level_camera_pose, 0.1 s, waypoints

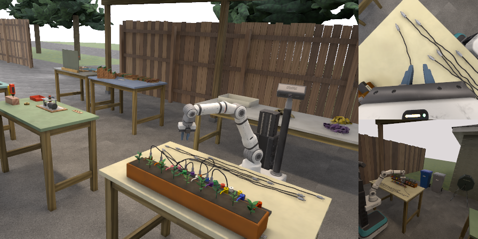R 74 637 1677, -8 94 33, 98 1 21, 25. Base. Camera 816, 2 29 96, 100 -6 0
R519659669492594533598501521025 B500500500

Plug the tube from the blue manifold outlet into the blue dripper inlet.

R511664680484588545594501533025
